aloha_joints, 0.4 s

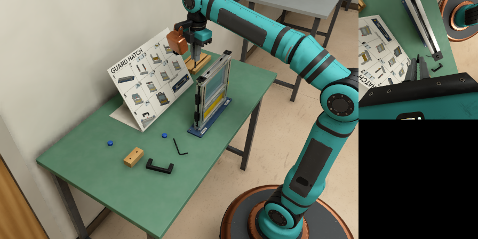R joints 8 -8 91 0 97 -84, 557 -65 326, 0 0 -100, -97 24 0, 8. Camera 17 824 977, 41 -60 -68, -82 -57 0
[0.133, -0.143, 1.582, 0.005, 1.700, -1.460, 0.08]

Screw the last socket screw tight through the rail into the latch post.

[0.382, -0.131, 1.542, 0.001, 1.726, -2.420, 0.00]
